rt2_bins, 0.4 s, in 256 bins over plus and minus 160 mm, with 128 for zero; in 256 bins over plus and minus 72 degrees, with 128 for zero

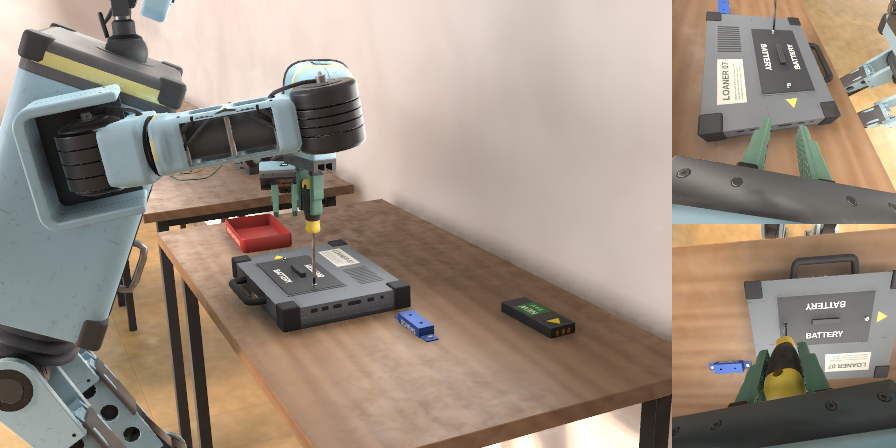R 392 -23 203, -4 -1 -100, -34 94 0, 33. L 383 277 119, -13 -75 -64, -99 17 0, 30. Base. Camera 173 -1448 584, 18 94 -28, 98 -20 -5

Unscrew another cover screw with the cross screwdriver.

0 134 119 146 133 128 109 255 126 89 119 140 131 140 209 128 128 128
